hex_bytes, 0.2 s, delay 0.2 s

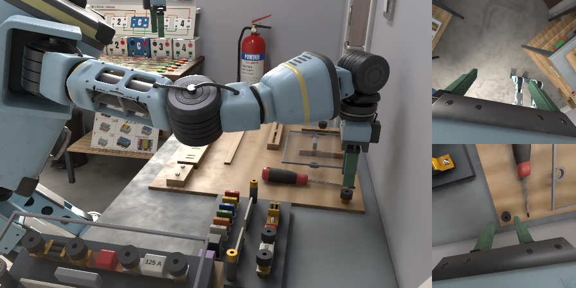R 264 379 741, 0 100 -1, 24 1 97, 42. L -209 209 1530, 0 100 0, 32 0 -95, 110. Base. Camera 1255, 0 39 92, 100 0 0

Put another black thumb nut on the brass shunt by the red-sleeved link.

7F580A8538008008009E4800800800800800800000800800800
